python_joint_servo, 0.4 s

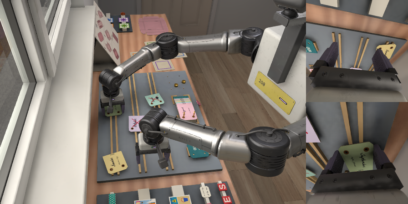R joints 78 35 -86 60 -97 83 -57, 664 -321 34, 0 0 -100, 99 -15 0, 76. L joints 96 13 -105 70 100 -79 -50, 620 43 115, 0 -1 -100, 97 -26 0, 88. Torso joints 297. Base. Camera 862 577 894, -30 -68 -66, -92 38 3
right.servo_j([1.365, 0.617, -1.497, 1.043, -1.697, 1.447, -0.993])
right.gripper.move(0.076)
left.servo_j([1.671, 0.226, -1.836, 1.218, 1.750, -1.373, -0.873])
left.gripper.move(0.088)
torso.move(0.297)
base.move(0.000, 0.000, 0.000)

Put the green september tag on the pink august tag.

right.servo_j([1.388, 0.625, -1.493, 1.062, -1.690, 1.472, -0.984])
right.gripper.move(0.069)
left.servo_j([1.671, 0.225, -1.835, 1.216, 1.750, -1.373, -0.874])
